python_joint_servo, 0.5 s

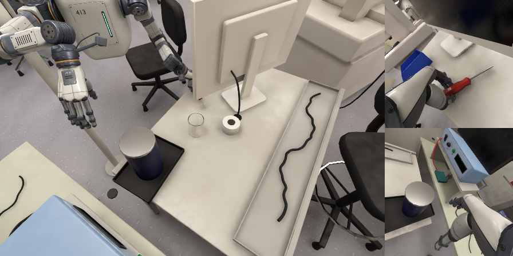R joints 93 17 -77 89 -122 91 -113, 522 1 309, 0 0 -100, 100 0 0, 96, tips 15 -12 123, 21 106 124, 4 106 125, -13 107 122, -28 104 102. L joints -31 12 18 126 -20 -93 87, 216 400 15, 8 5 -100, 12 -99 -4, 17, tips 15 -31 124, 23 -63 125, 6 -63 125, -10 -40 59, -21 -39 54. Torso joints 598. Camera 993 237 779, -57 10 -81, 20 98 -3
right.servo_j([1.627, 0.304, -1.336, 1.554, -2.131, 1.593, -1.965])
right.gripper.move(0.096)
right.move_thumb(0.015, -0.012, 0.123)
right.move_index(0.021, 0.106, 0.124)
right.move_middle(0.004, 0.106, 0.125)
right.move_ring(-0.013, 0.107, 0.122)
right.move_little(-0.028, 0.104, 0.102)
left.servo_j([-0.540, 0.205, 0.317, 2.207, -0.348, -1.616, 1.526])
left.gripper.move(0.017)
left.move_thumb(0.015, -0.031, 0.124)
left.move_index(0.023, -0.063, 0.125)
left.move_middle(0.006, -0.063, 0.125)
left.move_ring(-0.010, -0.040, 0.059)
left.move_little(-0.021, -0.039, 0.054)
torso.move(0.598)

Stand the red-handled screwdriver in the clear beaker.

left.servo_j([-0.525, 0.236, 0.208, 2.305, -0.457, -1.707, 1.458])
left.gripper.move(0.002)
left.move_thumb(0.019, -0.065, 0.108)
left.move_index(0.021, -0.046, 0.119)
left.move_middle(0.005, -0.047, 0.117)
left.move_ring(-0.011, -0.042, 0.056)
left.move_little(-0.021, -0.040, 0.052)
